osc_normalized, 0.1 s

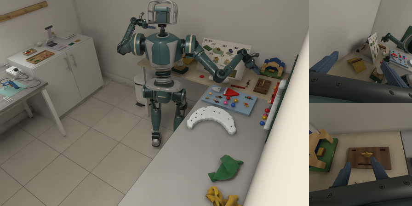R 119 -756 132, -7 -71 -70, -100 10 0, 50. L 470 167 353, 7 -98 -18, -100 -7 -1, 110. Base. Camera -1585 -351 1148, 74 21 -64, 22 -97 -6

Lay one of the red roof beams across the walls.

[0.000, 0.000, 0.000, 0.000, 0.000, 0.000, 0.09, 0.000, 0.000, 0.000, 0.000, 0.000, 0.000, -1.00, 0.017, 0.105, -0.019]
